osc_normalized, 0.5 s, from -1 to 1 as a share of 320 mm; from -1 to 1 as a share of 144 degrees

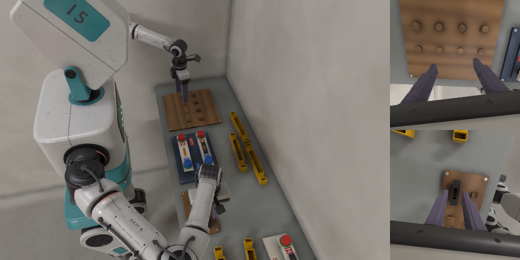R 376 -240 44, 0 0 -100, -100 3 0, 31. L 411 374 109, 0 0 -100, 17 -99 0, 80. Base. Camera 232 -682 991, 15 67 -73, 97 -24 -2

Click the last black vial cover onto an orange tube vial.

[0.000, 0.000, -0.061, 0.000, 0.000, 0.000, 0.51, 0.000, 0.000, 0.000, 0.000, 0.000, 0.000, -0.25, 0.000, 0.000, 0.000]
